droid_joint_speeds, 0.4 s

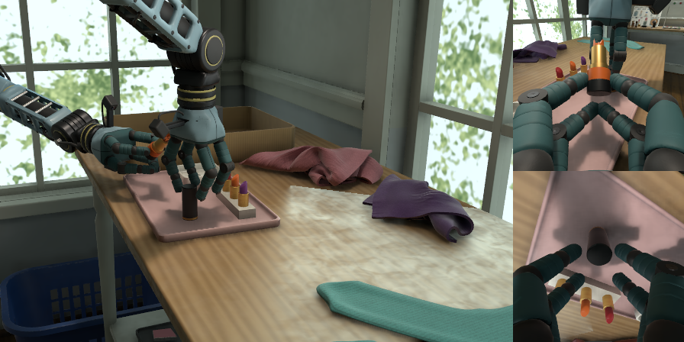R joints -31 118 6 104 -68 56 96, 432 -415 818, 3 5 -100, -17 98 4, 33, tips 19 -25 131, 19 25 131, -19 24 131, -19 -24 131. L joints 52 0 -90 73 -149 -7 -68, 422 -290 837, 19 -98 -7, -98 -19 0, 18, tips 18 18 130, 19 -17 131, -19 -5 130, -19 5 130. Torso joints 604. Camera -101 -1163 1126, 63 72 -29, 75 -66 2

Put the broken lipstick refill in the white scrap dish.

[0.20, -0.07, 0.02, -0.05, 0.18, 0.23, -0.14, 0.70, 0.000, 0.000, 0.000, 0.000, 0.000, 0.000, 0.000, 0.000, 0.000, 0.000, 0.000, 0.000, 0.00, 0.00, 0.00, 0.00, 0.00, 0.00, 0.00, 0.97, 0.000, 0.000, 0.000, 0.000, 0.000, 0.000, 0.000, 0.000, 0.000, 0.000, 0.000, 0.000, 0.000]
